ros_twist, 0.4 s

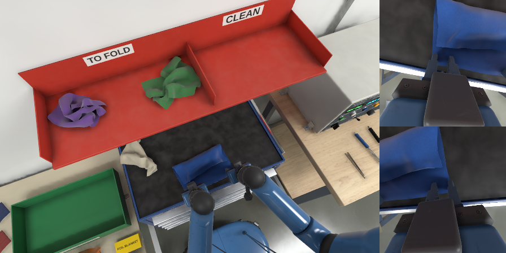R 428 -90 20, 41 2 -91, 6 -100 0, 26. L 415 102 21, 41 3 -91, 7 -100 0, 26. Base. Camera 238 157 991, 42 -14 -90, -37 -93 -2

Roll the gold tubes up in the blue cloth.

right_twist: {linear: {x: 0.004, y: 0.001, z: -0.010}, angular: {x: 0.00, y: 0.00, z: 0.00}}
right_gripper: {position: 0.026}
left_twist: {linear: {x: 0.000, y: 0.000, z: -0.004}, angular: {x: 0.00, y: 0.00, z: 0.00}}
left_gripper: {position: 0.026}
cmd_vel: {linear: {x: 0.000, y: 0.000}, angular: {z: 0.000}}
